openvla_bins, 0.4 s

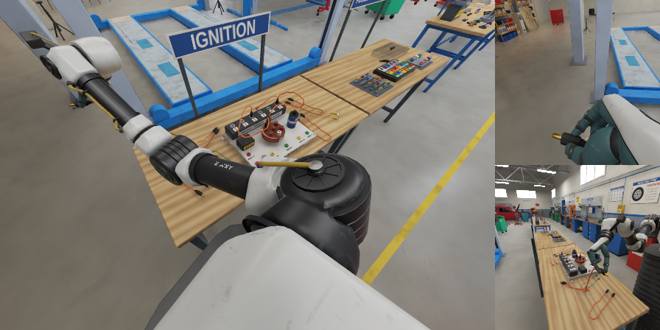R -527 -203 528, -57 68 46, -47 -73 50, 3, tips 16 33 124, 16 58 126, 7 45 63, -10 43 56, -22 41 51. Base. Head -52 55. Camera 736, 0 -57 -82

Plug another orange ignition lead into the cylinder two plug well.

144 92 87 128 128 128 0 128 128 128 128 128 128 128 128 128 128 128 128 128 128 128 128 128 128 128 128
